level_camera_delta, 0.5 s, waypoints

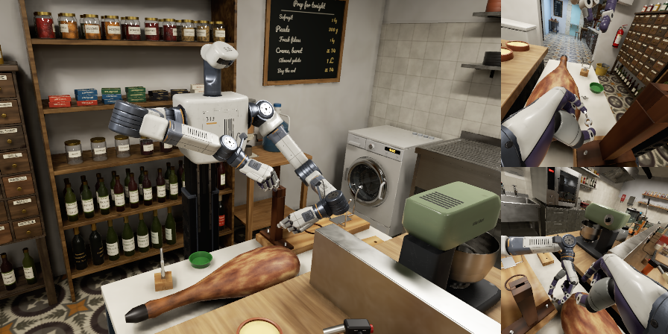R 84 506 1173, 34 90 29, 86 -18 -47, 13, tips 15 27 124, 15 66 125, 6 43 74, -10 40 66, -21 39 60. L 150 677 1223, -52 66 54, 73 2 68, 21, tips 15 -22 124, 15 -71 125, 6 -45 63, -11 -43 56, -22 -42 51. Base. Camera 841, 1 34 94, 100 -3 0

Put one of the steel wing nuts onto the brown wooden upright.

R500500500t500500500i500499500m500500500r500500500l500500500 L514564526469517475485t502479495i503520494m500500500r500500500l501501501 B500500500
